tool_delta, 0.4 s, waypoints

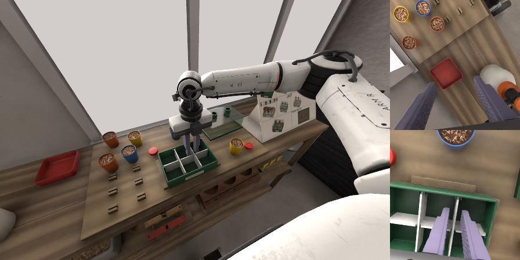R -11 394 323, 0 100 0, 90 0 44, 22. L -456 128 229, 0 100 0, -1 0 -100, 70. Base. Camera 1245, 0 66 75, 100 0 0

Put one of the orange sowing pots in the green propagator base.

R496522404500501492500 L575463562500500458500
